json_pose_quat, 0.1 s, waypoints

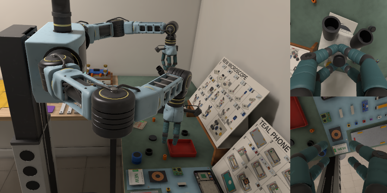R 433 -238 1022, -1 0 -100, -25 -97 0, 38, tips 19 -27 131, 19 27 131, -19 27 131, -19 -27 131. L 550 347 1063, 4 0 -100, -32 95 -2, 0, tips 20 5 129, 19 -7 130, -19 -6 129, -19 7 130. Base. Camera 222 -912 1530, 14 88 -46, 99 -13 7
{"right": {"position": [0.433, -0.238, 1.022], "rotation": [0.000, 0.992, -0.127, -0.004], "gripper": 0.038, "thumb": [0.019, -0.027, 0.131], "index": [0.019, 0.027, 0.131], "middle": [-0.019, 0.027, 0.131], "ring": [-0.019, -0.027, 0.131]}, "left": {"position": [0.550, 0.347, 1.063], "rotation": [0.019, -0.163, 0.986, -0.005], "gripper": 0.000, "thumb": [0.020, 0.005, 0.129], "index": [0.019, -0.007, 0.130], "middle": [-0.019, -0.006, 0.129], "ring": [-0.019, 0.007, 0.130]}, "base": [0.000, 0.000, 0.000]}

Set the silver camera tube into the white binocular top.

{"right": {"rotation": [0.001, 0.991, -0.131, -0.004], "middle": [-0.019, 0.028, 0.131]}, "left": {"position": [0.550, 0.348, 1.062], "rotation": [0.019, 0.126, 0.992, 0.001], "thumb": [0.018, -0.007, 0.123], "index": [0.019, 0.013, 0.119], "middle": [-0.019, 0.012, 0.119], "ring": [-0.019, -0.013, 0.119]}}
